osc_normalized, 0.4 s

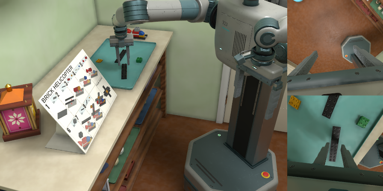R 432 -517 859, 0 -1 -100, -88 48 0, 42. L 381 359 1105, 0 0 -100, 0 -100 0, 128. Base. Camera 1078 884 1757, -38 -71 -60, -86 51 -5

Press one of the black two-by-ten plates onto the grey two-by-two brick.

[0.018, 0.020, -0.028, 0.005, 0.007, 0.012, 0.35, 0.000, 0.000, 0.000, 0.000, 0.000, 0.000, -1.00, 0.000, 0.000, 0.000]
